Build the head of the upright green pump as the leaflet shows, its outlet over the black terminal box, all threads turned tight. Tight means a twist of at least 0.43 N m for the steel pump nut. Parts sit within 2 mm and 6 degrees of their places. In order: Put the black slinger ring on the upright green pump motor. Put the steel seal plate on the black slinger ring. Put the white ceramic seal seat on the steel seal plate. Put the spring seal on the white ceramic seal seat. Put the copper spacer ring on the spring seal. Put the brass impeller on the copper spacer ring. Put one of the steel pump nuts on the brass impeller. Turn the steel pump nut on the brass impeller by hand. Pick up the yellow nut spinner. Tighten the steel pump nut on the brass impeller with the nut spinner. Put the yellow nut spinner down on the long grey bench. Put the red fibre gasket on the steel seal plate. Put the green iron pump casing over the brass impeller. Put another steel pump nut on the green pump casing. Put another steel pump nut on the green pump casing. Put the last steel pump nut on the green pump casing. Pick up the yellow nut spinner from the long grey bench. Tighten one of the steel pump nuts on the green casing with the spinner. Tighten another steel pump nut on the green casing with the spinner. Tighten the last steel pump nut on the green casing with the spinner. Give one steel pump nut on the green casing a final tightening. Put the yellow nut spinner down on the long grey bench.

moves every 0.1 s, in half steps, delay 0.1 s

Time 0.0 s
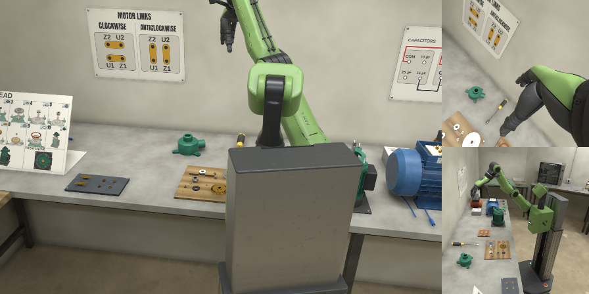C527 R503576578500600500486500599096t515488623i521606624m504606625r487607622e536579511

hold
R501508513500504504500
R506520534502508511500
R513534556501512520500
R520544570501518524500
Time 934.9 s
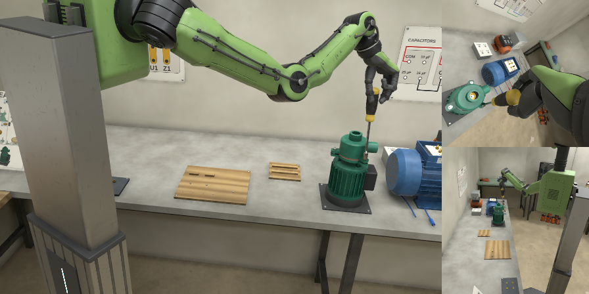C527 R613599515494597477597511522021t515526624i524569625m507554626r490540566e538576477

R500498489544590497500t501513497i499494499m499496497r500500498
R498500489545590489500t500505500i500496500m500498500r499500500
R495502490546588481500t500499501i500496500r500500501
R491502490550580470500t500501500i500499500m500499500r500500501
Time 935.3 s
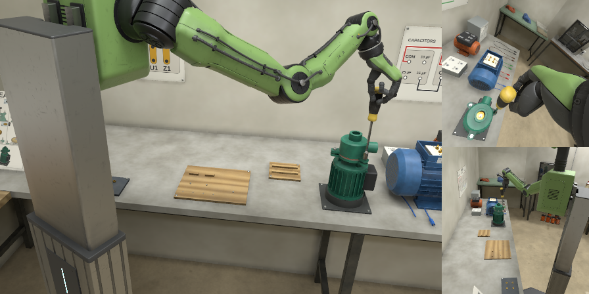C527 R613599514494599514592511463009t515534623i523564625m506550625r490540565e539576474

R489504489554568461500t501511497i499494499m499494497r500500497
R488504491551546457500t500504500i500496500m500501500r500499500
R490504494543524461500m500502501r500500501
R494502498526510476500t500499502i501498501
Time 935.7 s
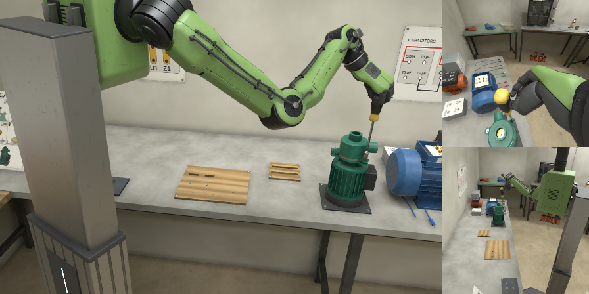C527 R612599513531584544572509431002t515538623i523560625m506549624r490540565e534587462

Rt500502501i501497501
Rt500504500i500496500
Rt500505500i500494499
Rt500505500i500494499
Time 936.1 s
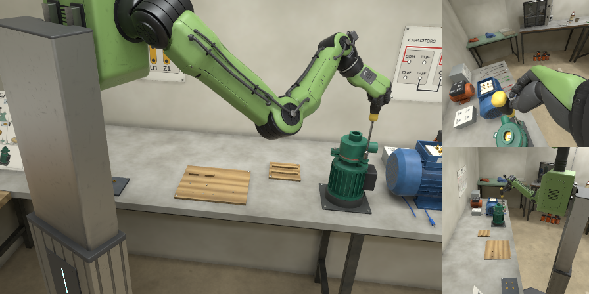C527 R612599513538578550571510430000t515539624i524556626m506550625r490540566e532591456

Rt500501500i500498500m500499500
R499500497t501509497i499496499m500495498r500500498
Rt502517493i498493497m499491496r500500497
Rt502520492i498491497m499491495r500500497
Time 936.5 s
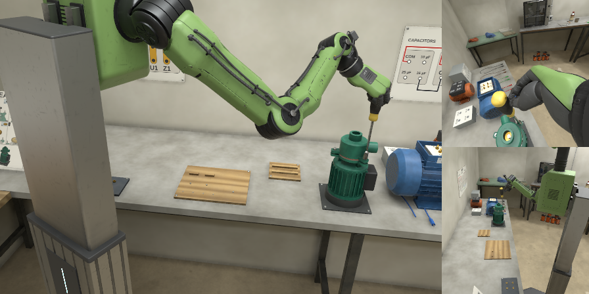C527 R612599513538578549571510430000t515542624i524552625m506550625r490540565e532591456

Rt502518492i498492497r500500497
Rr500500497
Rr500500497
Rt501514494i498494497m500494496
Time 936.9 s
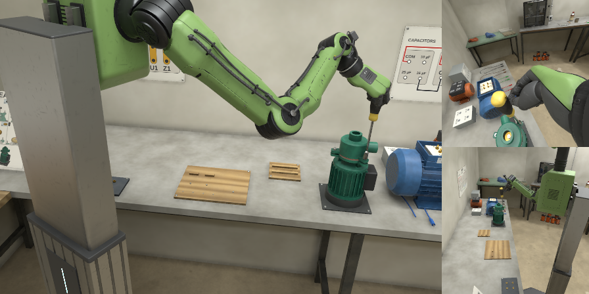C527 R612599513538578549571510430000t516545623i524551625m506549625r490540561e532591456

Rt500499499i501506500m501507500r500500501
Rt499477502i502522502m501525502r500500505
R498500499t500470502i500529501m501527501r500500506
Rt499470501i499522500m499522500
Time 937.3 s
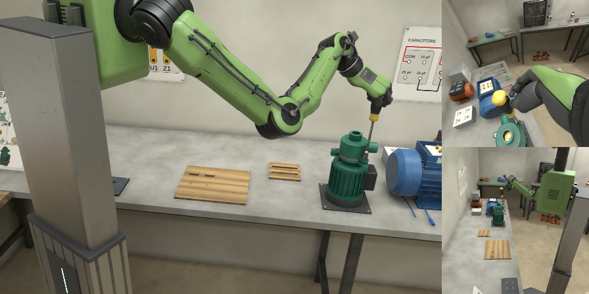C527 R612599513538578549571510430027t514528625i525571627m507570626r490540564e532591455

R500500500i498512498m499513499
Rt500493499i499504499
Rm500503500
hold
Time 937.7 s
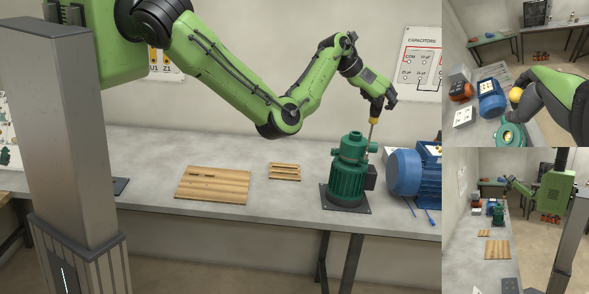C527 R612599513538578549571510430056t515512624i523582625m506582625r490540566e532591455

hold
hold
hold
hold
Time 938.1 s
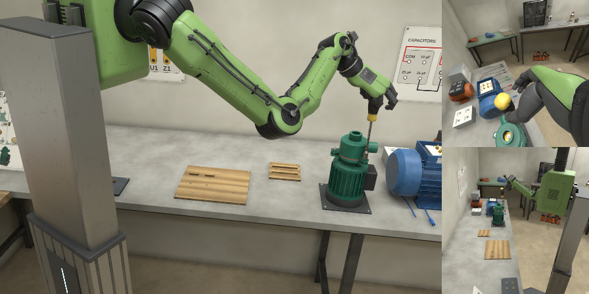C527 R612599513538578549571510430056t515512624i523582625m506582625r490540566e532591455

R501498509489492506500
R501496513478484513500
R502494516473478515500
R501496513473476513500
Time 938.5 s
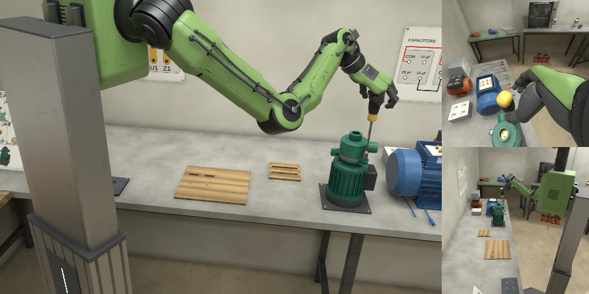C527 R612599514530585544575507435056t515511624i523582625m506582625r490540566e533589459

R502496511476474512500
R501496509477474510500
R501496509477472509500
R501496509478470507500
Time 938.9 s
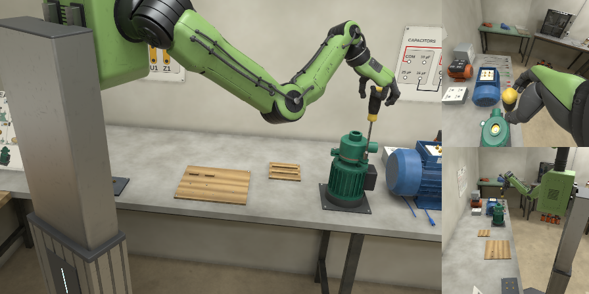C527 R612598516515594532586503449056t515511624i523582625m506582625r490540566e535585466

R502496511479470505500
R501498513481472504500
R499498508489482500500
hold
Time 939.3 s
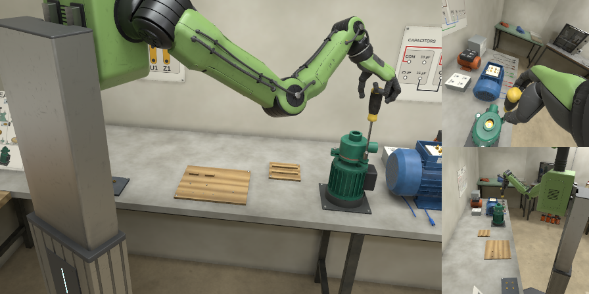C527 R612598518507598520594500467056t515511624i523582625m506582625r490540566e536583470

hold
R500500500
hold
hold
hold
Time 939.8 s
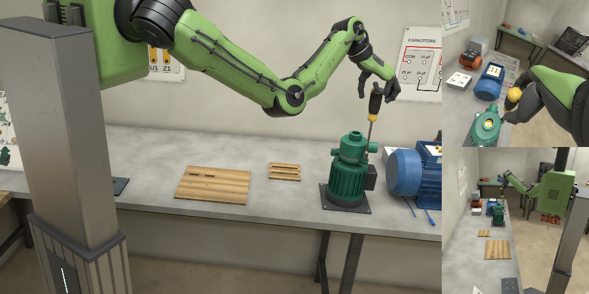C527 R612598518507598520595499468056t515511624i523582625m506582625r490540566e536583470

R499500502
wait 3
Rt500506500i500495500m500495500
R500500500
Ri500495500m500495500
Rt500504500i500495500m500495500
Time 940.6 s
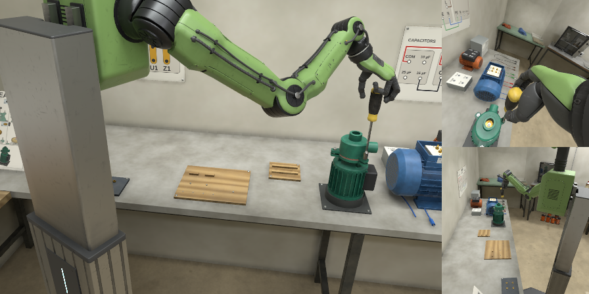C527 R612598518507598520595499468048t515515624i523578625m506579625r490540566e536583470

Rt500504500m500495500
Ri500495500m500495500
Rt500503500i500496500m500495500
Rt500503500i500496500m500495500
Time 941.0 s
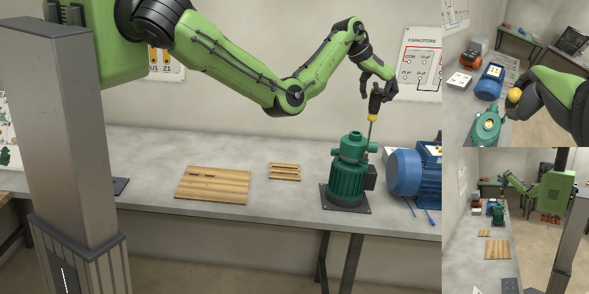C527 R612598518507598520595499468038t515520624i523573625m506573625r490540566e536583470

Rt500504500i500496500m500495500
Rt500504500i500496500m500495500
Rt500504500i500496500m500501500
Rt500499500i500498500
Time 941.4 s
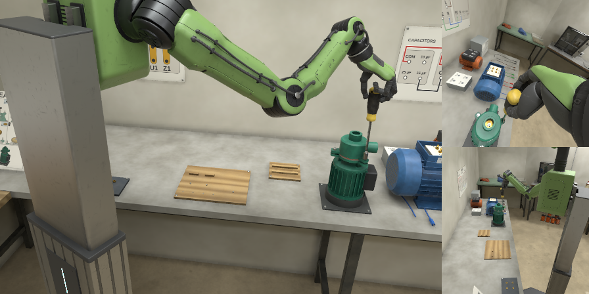C527 R612598518507598520595499468030t515523624i523568625m506567625r490540566e536583470

Rt500506499m500496499r500500499
Rt501511497i499495498m500493498r500500497
Rt500508499i500497499m500495499
Rt500509498i500496499r500500497
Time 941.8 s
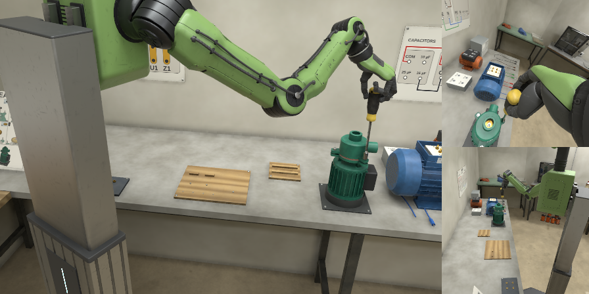C527 R612598518507598520595499468028t515524624i524567625m506566625r490540564e536583470

Rt501510498i499495499m500495498r500500497
Rt501511498
Rt501512498i499494499m500493498r500500497
Rt501512497
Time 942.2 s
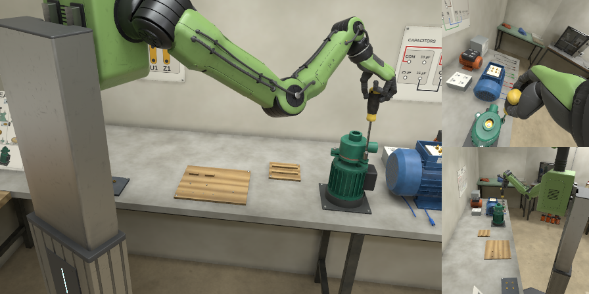C527 R612598518507598520595499468027t515525624i523567625m506566625r490540561e536583470

R500500494500502500500r500501497
R500498489500504500500
R501498485500506500500
R502498484500508500500r500501498
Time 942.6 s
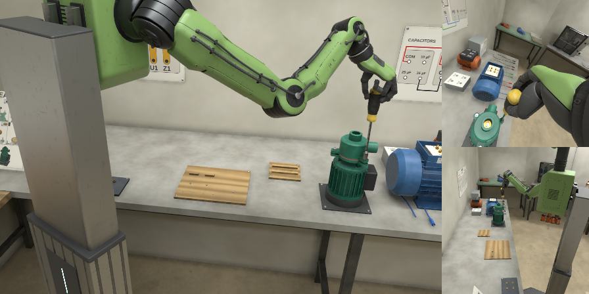C527 R612598517508598520594499466027t515525624i524567625m506566625r490541558e536583469

R502498484
R501498487500506500500
hold
hold
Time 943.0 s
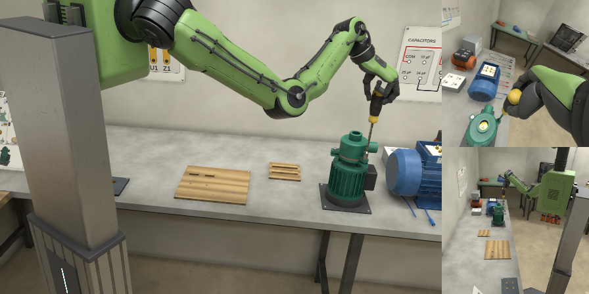C527 R612598514508598519593500462027t516525624i524567625m506566626r490542556e536583467

hold
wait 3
R498496499
hold
hold
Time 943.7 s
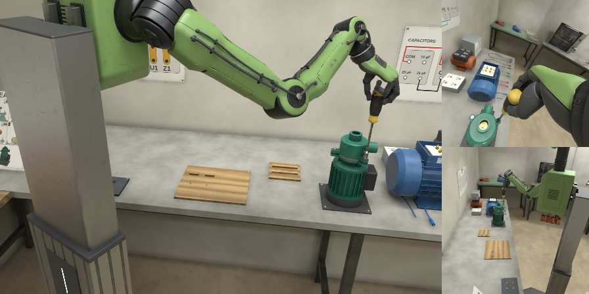C527 R612597514508598520592500462027t516525624i524567625m506566626r490542556e536583467

hold
R500500500497496501500t500509498i499495499m500495498r500501500
R502500501493492502500t500503499i500498499m500498499
R502498501488484504500t500499500i500501500m500501500r500499500
R501498503480472507500t500498500i500502500m500502500r500499500
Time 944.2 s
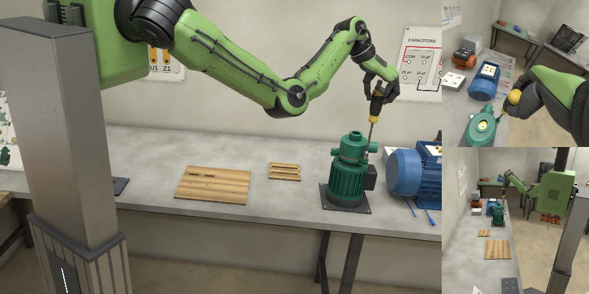C527 R613598514507598518594500465028t515524624i524567625m506566626r490543556e537583468

R502500505467454507500t500498500i500503500m500503500
R501500509459436506500
R499502508454428502500i500502500m500502500
R496502509455428495500t500501500m500502500r500499503
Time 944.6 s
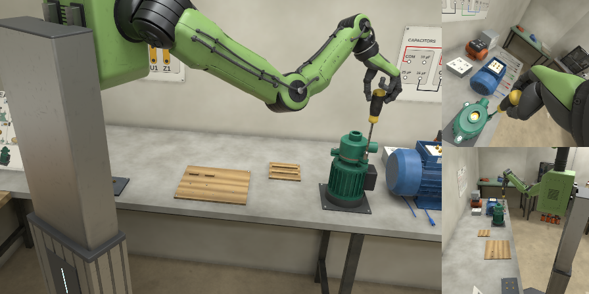C527 R613598514501600497600499495033t515522624i524570625m506569626r490542556e537580471

R495502507460436491500r500499505
R493502506468448490500r500499505
R497500503481470493500r500499506
hold
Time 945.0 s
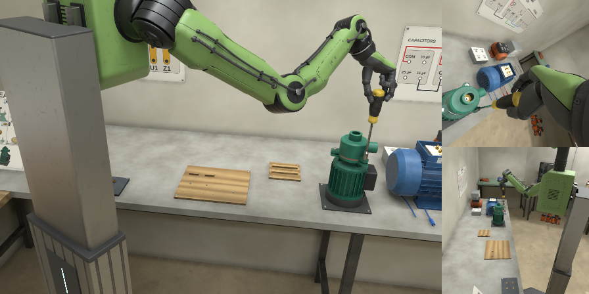C527 R613598514513595471592500540033t515523624i524571625m506571626r490541560e536582472

Rr500500504
R499500502500500500500t500499501
hold
Rt500503500i500496500m500495500
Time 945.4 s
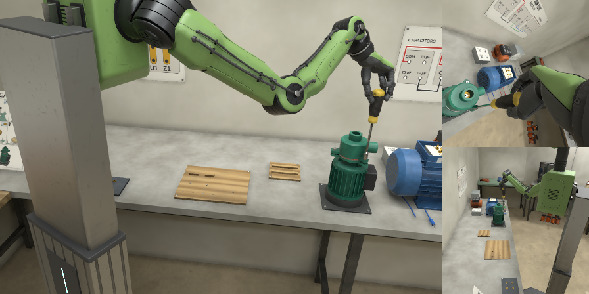C527 R613598515516594469590500545034t515522624i524571625m506571626r490540566e536582472

Rt500506500i500495500m500494500
Rt500506500i500495500m500494500
R500500500t500502500i500495500m500494500
Rt500500499i500495500m500499499
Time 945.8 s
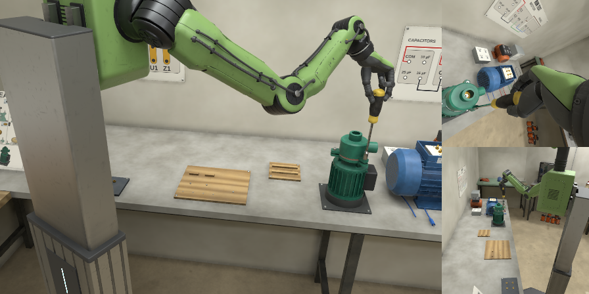C527 R612598515516594469590500545026t515525625i524566626m506567626r490540566e536582472

Rt500511498i499496499m500495498
Rt502528491i498491497m499489495r500500498
Rt504541483i497484494m499482492r500500497
Rt505542480i497480492m499480490
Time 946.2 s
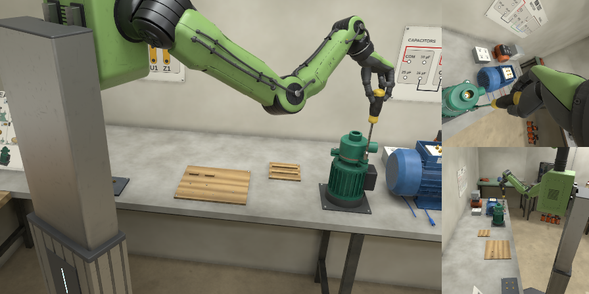C527 R613598515516594469590500544023t515527624i523565626m506566626r490540565e536582472

R500500500504506501500t505541481i497479492m499478490r500500497
R501500498509514505500r500500497
R501500498512520507500
R503500497515524506500m500479490r500500497
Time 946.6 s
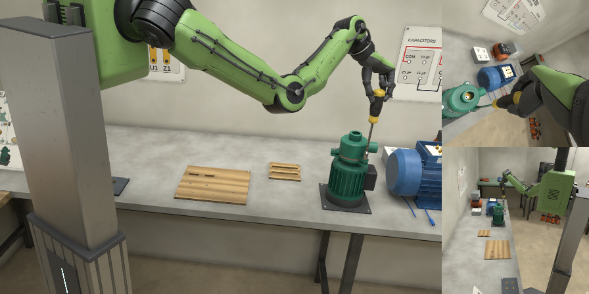C527 R612598514511595472592500538022t515528624i522565625m505565625r490541561e536582472

R503500497518528505500
R503502497518528505500
R501502498518528505500t504541481r500501498
R501502498516528502500
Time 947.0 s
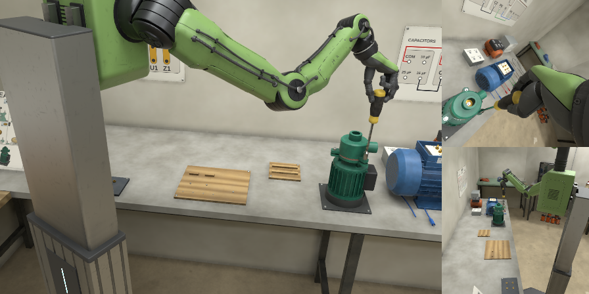C527 R613598514504598482598500520022t515528624i522565625m505565625r490541558e537580472

R501502498517528500500
R503502499517528500500m501480491r500501499
R502502501515524501500
R501502503513518501500
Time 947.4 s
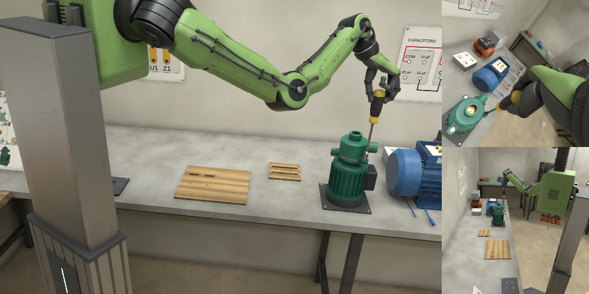C527 R613598513500600493600500500022t515528624i522564625m507565625r490542557e538580471

R500502504507510498500
hold
hold
R500502504506508500500
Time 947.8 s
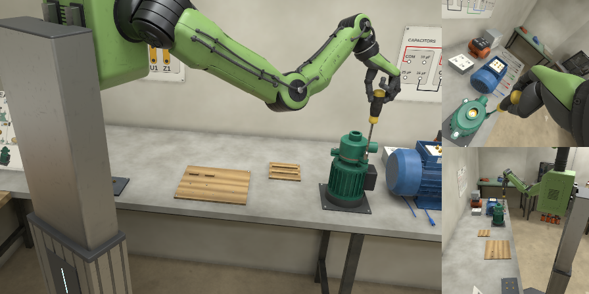C527 R613598513500600497600500494022t514527624i523564625m508565625r490542556e538580471

R500502504511516500500
R501502503513518499500
R501502503511516498500
R500502504509510499500
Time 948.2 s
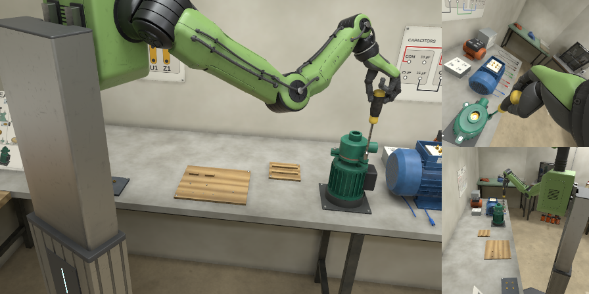C527 R613598513501600504599500483022t513527624i523564625m508565625r490542556e538580470

hold
hold
R502502507503500499500t508541480r500501499
R502502507500498500500t504525492i499489496m498488496
